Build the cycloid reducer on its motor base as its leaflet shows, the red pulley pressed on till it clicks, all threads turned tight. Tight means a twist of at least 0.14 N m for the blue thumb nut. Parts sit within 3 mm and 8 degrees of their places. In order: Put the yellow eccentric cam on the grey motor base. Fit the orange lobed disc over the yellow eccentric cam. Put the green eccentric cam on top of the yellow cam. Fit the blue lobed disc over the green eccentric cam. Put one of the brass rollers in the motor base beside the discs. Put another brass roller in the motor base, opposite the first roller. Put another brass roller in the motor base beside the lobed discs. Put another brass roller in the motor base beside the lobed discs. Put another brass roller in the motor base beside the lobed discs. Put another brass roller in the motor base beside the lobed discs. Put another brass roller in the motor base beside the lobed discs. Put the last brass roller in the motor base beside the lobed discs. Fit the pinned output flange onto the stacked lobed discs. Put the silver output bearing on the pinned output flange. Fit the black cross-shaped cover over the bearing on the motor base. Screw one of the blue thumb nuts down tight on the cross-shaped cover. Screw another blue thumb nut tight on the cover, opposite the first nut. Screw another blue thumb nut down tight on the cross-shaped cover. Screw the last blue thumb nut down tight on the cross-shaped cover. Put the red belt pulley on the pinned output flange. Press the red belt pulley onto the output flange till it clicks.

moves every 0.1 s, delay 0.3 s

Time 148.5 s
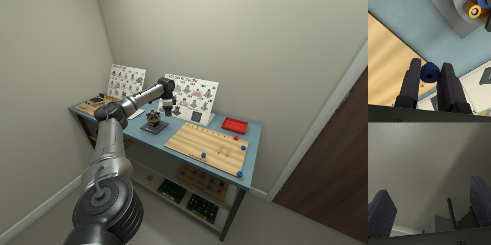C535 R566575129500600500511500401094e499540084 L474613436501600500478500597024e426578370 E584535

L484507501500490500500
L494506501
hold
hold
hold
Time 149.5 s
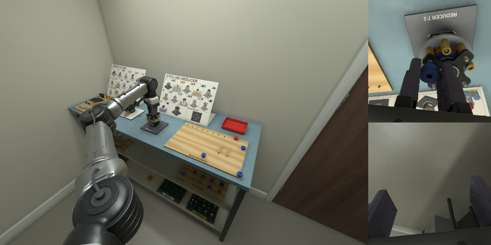C535 R566575129500600500511500401094e499540084 L453613438500600500434500575024e417579365 E584535

L500501500500559500500e500500500
L500500500500559500500
L500500500500558500500
L500500500500559500500
L500500500500559500500
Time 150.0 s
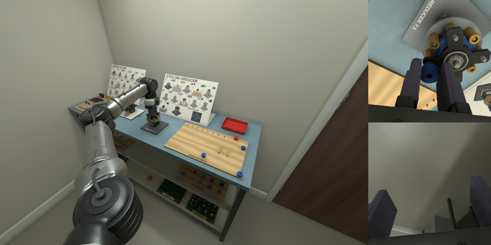C535 R566575129500600500511500401094e499540084 L453614438500600500518500598023e417578365 E584535

L500500500500558500500
L500500500500558500500e499500500
L500500501500559500500
L500500501500559500500
L500500501500558500500
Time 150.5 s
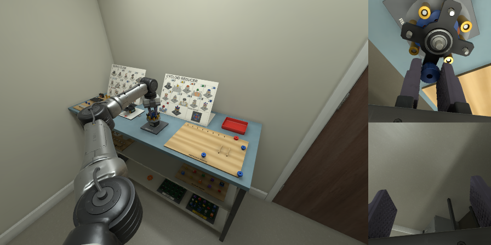C535 R566575129500600500511500401094e499540084 L453614438500600500598500518023e416576365 E584535

L500500501500558500500e500502500
L501500500500559500500
L501500500500559500500
L501500500500559500500
L501500500500559500500
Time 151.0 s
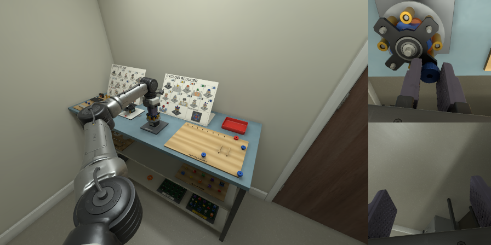C535 R566574129500600500511500401094e499539084 L453613438500600500559500420023e417576365 E584535

L500500500500558500500
L500500500500559500500
L501500500500559500500e500502500
L501500500500559500500
L501500500500558500500
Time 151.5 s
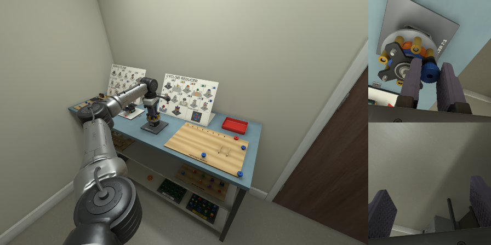C535 R566574129500600500511500401094e499539084 L453613438500600500454500411023e416575365 E584535

L500500500500558500500
L500500500500559500500
L500500500500555500500
L500500500500534500500
L500500500500512500500
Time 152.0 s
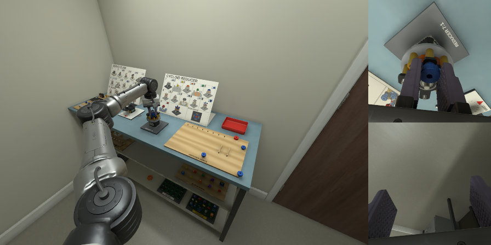C535 R566574129500600500511500401094e499539084 L453613438500600500400500490023e416574365 E584535

hold
hold
L500500500500500500510
L500500500500500500506
hold
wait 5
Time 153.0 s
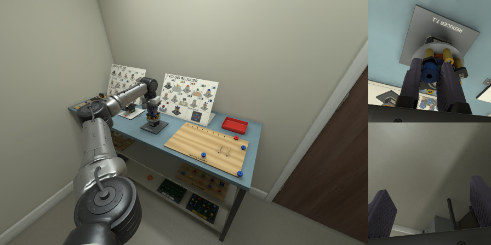C535 R566574129500600500511500401094e499539084 L453613438500600500405500531023e416574365 E584535

L500500500500487500500e501505502
L500500500500463500500
L501500500500447500500
L500500500500442500500
L500499500500441500500
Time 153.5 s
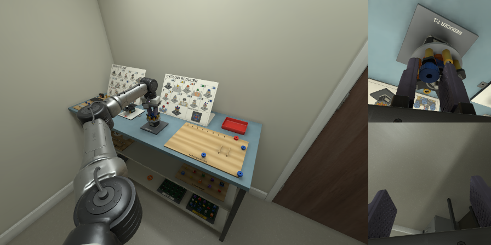C535 R566574129500600500511500401094e499539084 L453614438500600500400500506029e416575365 E584535

L500500500500441500500
L500500500500441500500
L500500500500441500500e501503501
L500500500500441500500
L500500500500441500500
